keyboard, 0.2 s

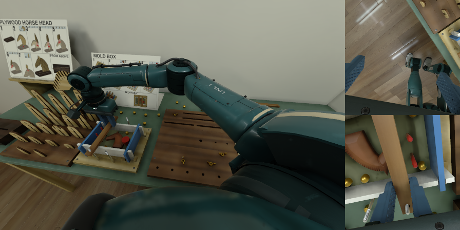R -273 368 343, 0 100 4, -99 0 15, 22. L -490 140 96, 0 100 0, 85 0 52, 110. Base. Head -31 43. Camera 438, 0 68 73, 100 0 0

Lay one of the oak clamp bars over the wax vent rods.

R> z13
